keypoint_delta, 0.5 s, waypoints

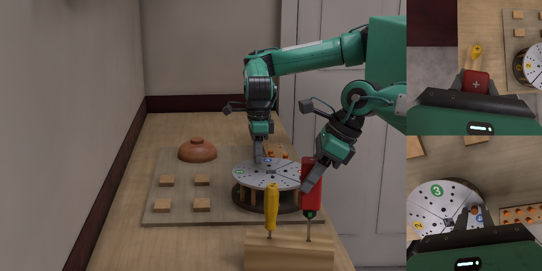R 150 531 1349, -1 100 0, 0 0 100, 31. L 206 425 934, -48 87 9, 19 0 98, 42. Base. Camera 635, -1 32 95, 100 2 0

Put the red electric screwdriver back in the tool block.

R500500500500499500500500500 L501533500498500490502500510 B500500500
